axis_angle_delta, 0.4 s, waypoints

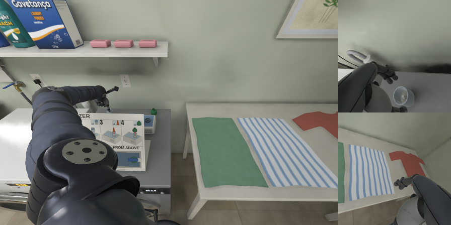R 520 -264 385, 0 0 -100, 100 0 0, 96, tips 15 -12 123, 24 105 124, 6 106 125, -10 40 66, -21 39 60. L 322 855 72, 0 0 -100, -16 -99 0, 58, tips 15 -11 124, 24 -84 126, 6 -83 125, -10 -40 66, -22 -39 60. Base. Head 42 42. Camera 112 56 645, 55 50 -67, 67 -74 0

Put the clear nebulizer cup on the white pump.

right position: 0.0 0.0 0.0; thumb: 0.0 0.0 0.0; index: -0.1 0.0 0.0; middle: 0.0 0.0 0.0; ring: -0.1 0.0 0.0; little: 0.1 -0.1 0.0
left position: -0.1 -0.2 -2.2; rotation: 0.93 0.37 -0.01 0.4; gripper: 4.6; thumb: 0.0 -0.6 0.0; index: 0.0 0.7 0.0; middle: 0.0 0.7 0.0; ring: 0.0 0.0 0.1; little: 0.1 0.0 0.0
base: 0.0 0.0 0.0
